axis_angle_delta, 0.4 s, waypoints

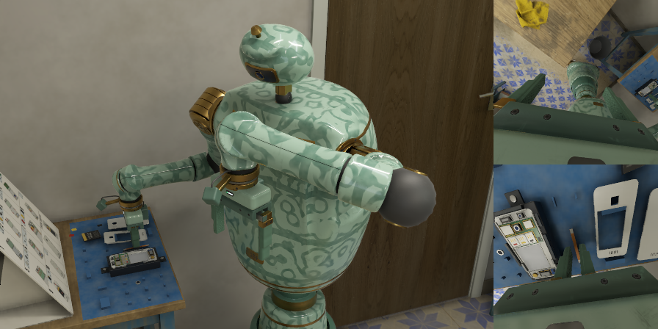R 191 -468 32, 0 0 -100, -44 -90 0, 15. L 368 184 436, 0 0 -100, 0 -100 0, 110. Base. Camera 1017 880 1074, -62 -64 -45, -72 69 -1

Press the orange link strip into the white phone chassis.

right position: 0.0 0.0 -1.3; rotation: -0.84 -0.50 0.20 0.1
left position: 0.1 0.0 0.0; rotation: 0.20 -0.97 0.17 0.2
base: 0.0 0.0 0.0
